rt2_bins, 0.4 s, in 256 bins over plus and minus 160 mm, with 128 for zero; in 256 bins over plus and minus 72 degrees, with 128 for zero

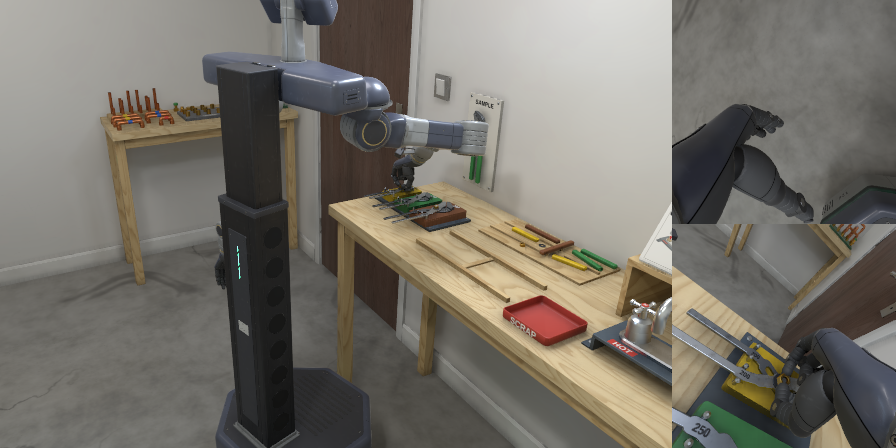R 520 27 895, 1 4 -100, 23 97 4, 2, tips 18 34 106, 19 59 108, 6 44 65, -10 41 57, -21 40 52. L 107 468 496, -9 -47 -88, -15 -87 48, 96, tips 15 12 123, 21 -106 124, 4 -106 125, -13 -107 122, -28 -104 102. Base. Camera -948 -1185 1612, 63 66 -41, 72 -69 0

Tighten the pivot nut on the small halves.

0 128 127 128 127 128 98 254 128 129 128 128 127 128 128 129 127 128 130 127 127 129 127 128 128 128 128 128 128 0 128 128 128 128 128 128 128 128 128 128 128 128 128 128 128 128 128 128
